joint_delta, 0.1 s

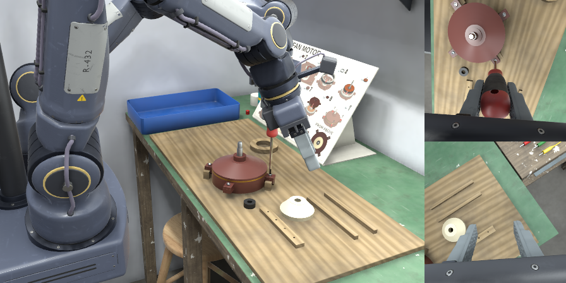R joints 8 9 10 113 130 -45 59, 465 -303 224, 38 -21 -90, -50 -87 -1, 52. L joints -20 58 26 57 142 -84 141, 544 -58 209, 0 0 -100, 100 7 0, 33. Torso joints 512. Base. Camera 9 -875 568, 38 83 -41, 91 -42 0

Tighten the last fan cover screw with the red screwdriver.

R500501500499500499500500 L511507520502482499392468 B500500500
